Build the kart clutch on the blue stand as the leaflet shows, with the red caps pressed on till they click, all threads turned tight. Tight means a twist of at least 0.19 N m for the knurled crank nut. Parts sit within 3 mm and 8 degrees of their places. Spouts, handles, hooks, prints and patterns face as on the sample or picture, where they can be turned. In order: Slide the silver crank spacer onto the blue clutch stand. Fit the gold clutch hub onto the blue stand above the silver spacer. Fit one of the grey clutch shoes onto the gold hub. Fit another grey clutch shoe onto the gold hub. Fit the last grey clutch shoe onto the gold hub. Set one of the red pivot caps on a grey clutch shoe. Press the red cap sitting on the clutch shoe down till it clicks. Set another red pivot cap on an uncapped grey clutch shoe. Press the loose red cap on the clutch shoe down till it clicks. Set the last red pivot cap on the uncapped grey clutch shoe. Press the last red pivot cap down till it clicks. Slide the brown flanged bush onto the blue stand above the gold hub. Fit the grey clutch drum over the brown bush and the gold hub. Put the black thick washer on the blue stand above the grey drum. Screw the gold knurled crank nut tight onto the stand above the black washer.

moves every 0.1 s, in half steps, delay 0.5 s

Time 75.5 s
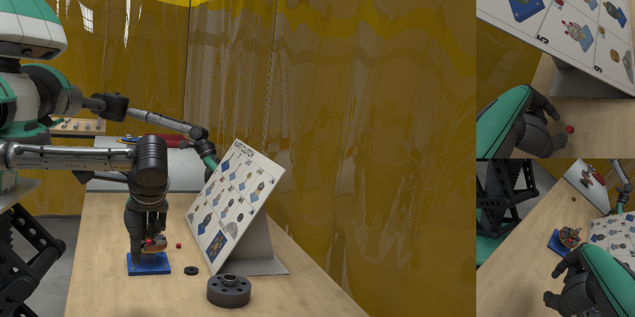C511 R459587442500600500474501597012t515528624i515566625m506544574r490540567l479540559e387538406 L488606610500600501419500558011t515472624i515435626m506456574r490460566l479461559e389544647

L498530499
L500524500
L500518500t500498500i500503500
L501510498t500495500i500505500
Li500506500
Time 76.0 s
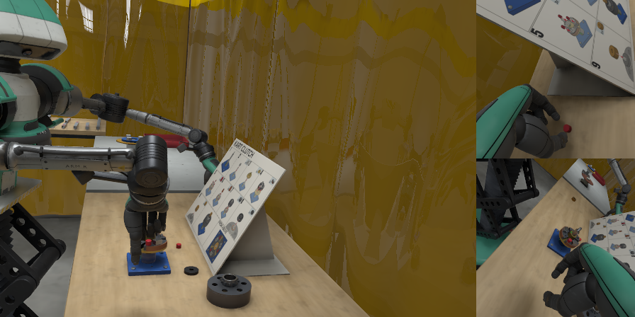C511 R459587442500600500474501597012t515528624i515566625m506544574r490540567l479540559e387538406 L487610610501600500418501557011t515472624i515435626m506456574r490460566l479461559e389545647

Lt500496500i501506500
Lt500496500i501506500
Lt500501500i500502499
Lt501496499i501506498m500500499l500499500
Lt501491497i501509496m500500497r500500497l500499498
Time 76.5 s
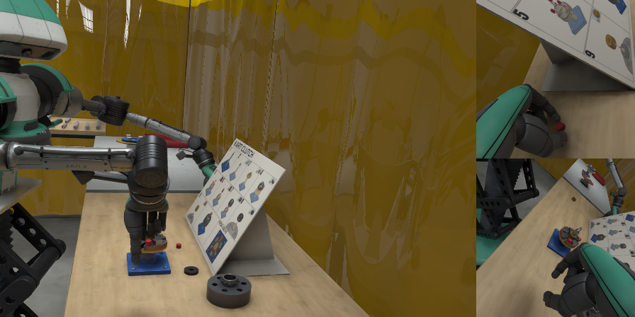C511 R459587442500600500474501597012t515528624i515566625m506544574r490540567l479540559e387538406 L488614610502600500418501557005t515468624i515439626m506456574r490460566l479461559e389547646

Lt501489497l501500497
L499498502t501489497i502509497m500500497r500500497l501500497
L498484504m500500497r500500497l501499498
L498468505500498500500m500500497r500500497l501500498
L494452519500492500500m500500497r500500497l500500498
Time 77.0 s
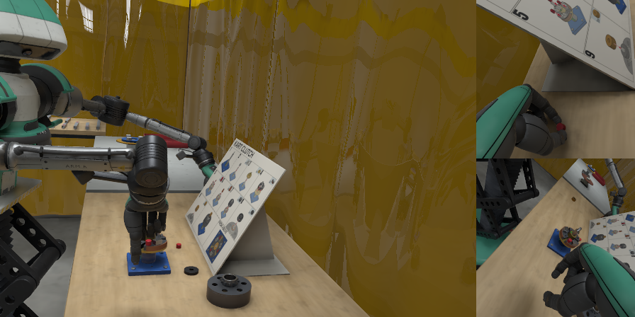C511 R459587442500600500474501597012t515528624i515566625m506544574r490540567l479540559e387538406 L488614610502600500418501557002t515467624i516443625m506456573r490460565l479461559e389547646

L483442534500488500500e470470522
L453446531500484500500m500500497r500499497l500500498e444468532
L426454519499482502500e424468536
L409466498499480502500m500500497l500499498e413476533
L402478480500480500500m500500497r499499499
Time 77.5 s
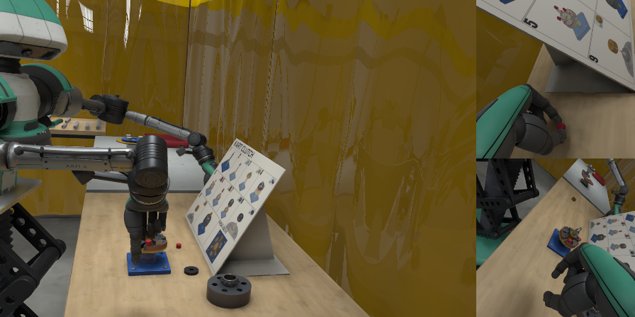C511 R459587442500600500474501597012t515528624i515566625m506544574r490540567l479540559e387538406 L487608612502600500417501555002t515466624i517443625m506456568r491460560l479461555e387545648

L406484460500480500500
L418486443499482502500
L433488424499482502500m500499499r500499499l500499499
L448490411499480502500
L465490403499480502500
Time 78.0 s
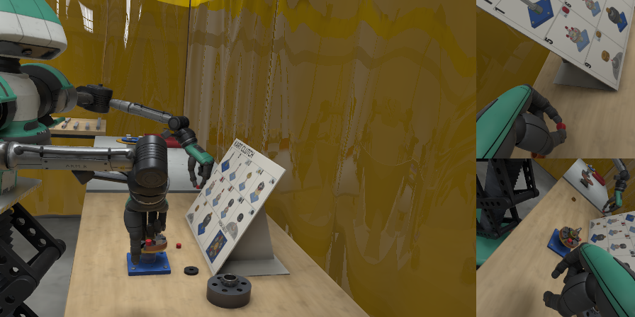C511 R459587442500600500474501597012t515528624i515566625m506544574r490540567l479540559e387537406 L467597615502600500408502540002t515466624i517443625m506456564r490459557l479460552e367537656

L475490401499482502500
L482490398500482500500e582512480
L488492396500480500500
L494492396499480502500
L497492395499480502500
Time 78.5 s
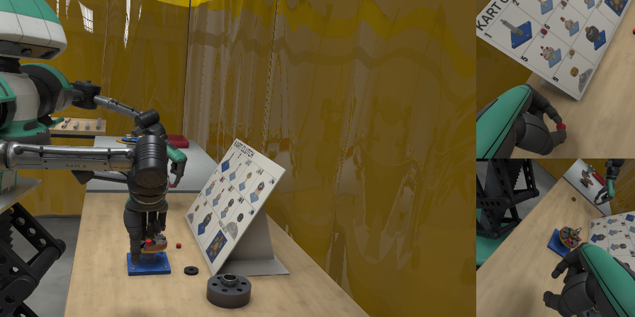C511 R459587442500600500474501597012t515528624i515566625m506544574r490540567l479540559e387537406 L451594594501600500403501523002t515466624i517443625m506455563r490458556l478459551e363537657

L497492395500480500500
L499492396500482500500e608512412
L499494396500482500500e599508402
L499494394500480500500e590512389
L499494394500480500500t502490497i500509497r500499499e576512385
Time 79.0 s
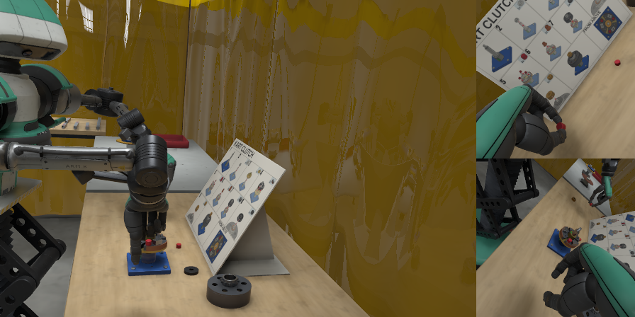C511 R459587442500600499474501597012t515528624i515566625m506544574r490540567l479540559e387538406 L448592566501600500400501505002t515466624i517443625m506455563r490458556l478459551e389542647

L499494396500482500500e562508381
L499496396500482500500e550508380
L497498395500482500500e539494379
L498500398498482499500e529466382
L500504403499482497500e518460387
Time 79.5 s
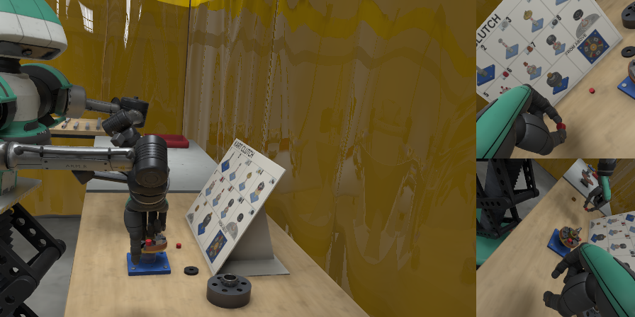C511 R459587442500600499474501597012t515528624i515566625m506544574r490540567l479540559e387537406 L448591538500600500401500487002t515466624i516443625m506455563r490458556l478459551e415545620

L499512419501484498500e506484404
L498516436500488500500e499504425
L499520458
L499520478498496499500
L500512491
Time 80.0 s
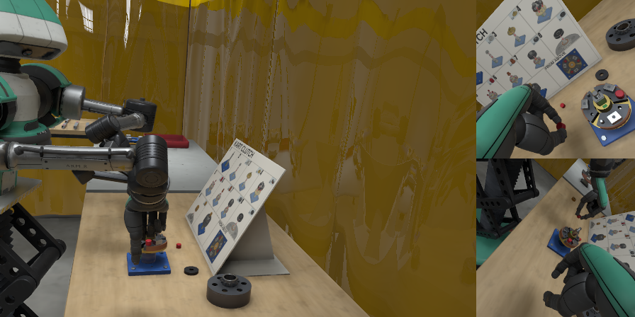C511 R459587442500600499474501597012t515528624i515566625m506544574r490540567l479540559e387537406 L448591510500600500405501470002t516466624i516442625m506455563r490457555l478459551e425541588

hold
hold
hold
L499502502
L501502503499500497500
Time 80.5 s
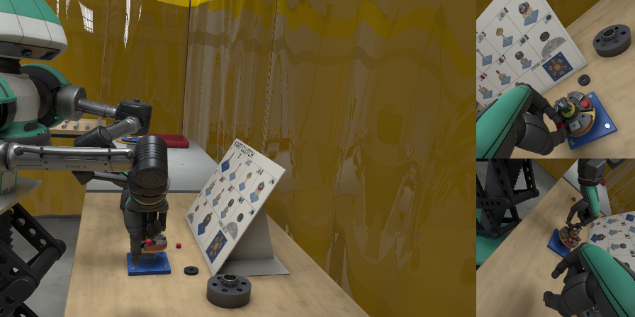C511 R459587442500600500474501597012t515528624i515566625m506544574r490540567l479540559e387538406 L448595500500600500407501463002t516466624i516442625m506455563r490457555l478459551e424543575

L501506503
L500508500
L498510499
L500510500
L500506500
Lt500491497i502510497
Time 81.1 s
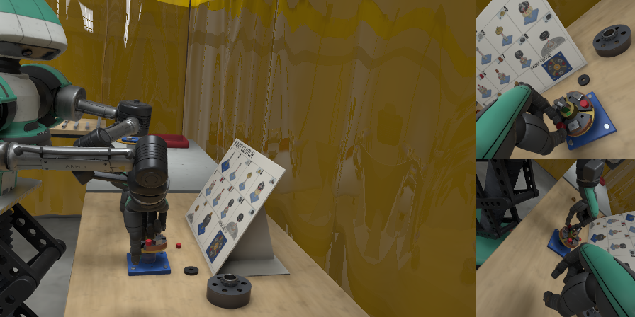C511 R459587442500600500474501597012t515528624i515566625m506544574r490540567l479540559e387538406 L448596500502600500407502463002t516466624i516442625m506455563r490457555l478459551e424543576

hold
hold
Lt500495499i500505499
Lt501500500i499500500
L500498500t501501500i500499500
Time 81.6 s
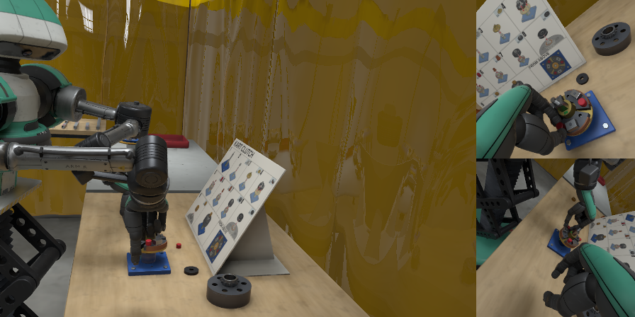C511 R459587442500600500474501597012t515528624i515566625m506544574r490540567l479540559e387538406 L448598500502600500407502463002t516466624i516442625m506455563r490457555l478459551e424544576

L500496500t501502500i500498500
L500494500t500502500
L499492502t500503500i500497500
L499488502t499495500i501507499m500502512r500503511l501502509
L500488500501500503500t499495500i501507499
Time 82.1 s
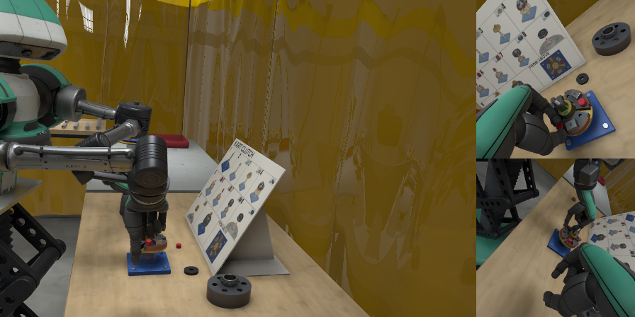C511 R459587442500600500474501597012t515528624i515566625m506544574r490540567l479540559e387538406 L448598500502600500407502463004t516467624i516441626m506455563r490457555l478459551e424544576

L500488500
L500490500t499496500i500504500
Lt500496500i500503500
Lt500496500i500503500
L500502500t500496500
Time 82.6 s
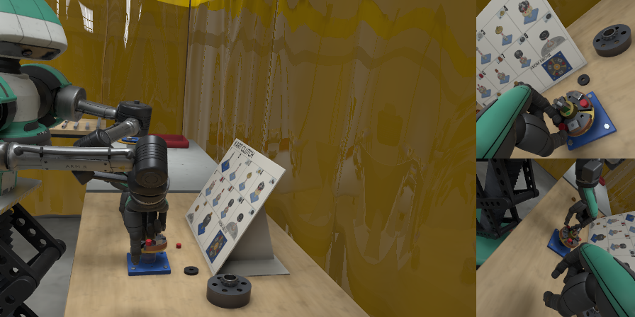C511 R459587442500600500474501597012t515528624i515566625m506544574r490540567l479540559e387538406 L448596500501600500407501463000t516466624i517445625m506457572r490460564l479461558e424543576

L500504500t500495500
L500506500t500495498i501505498m500500499r500500499
L500508500t500493497i501508497m500500497r500500497l500500497
L499510502t500495498i501506498
L497512501i501506498m500500497r500500497
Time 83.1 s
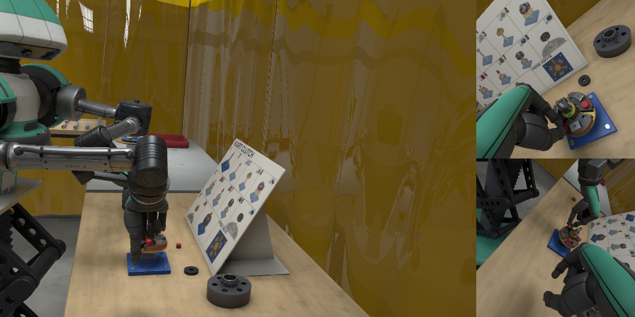C511 R459587442500600500474501597012t515528624i515566625m506544574r490540567l479540559e387538406 L448595500501600500407501463000t515461625i517448626m506457574r490460566l479461560e424543576

L497514501t501490497i502511496m500500497r500500497l500500498
L497518501t502486496i503514495m500500497r500500497l500500498
L498524504m500500497r500500497l501499498
L497526503t501487495m500500497r500500497l501499498
L497530501t499494498i497505498m500500497r500499498l500499498
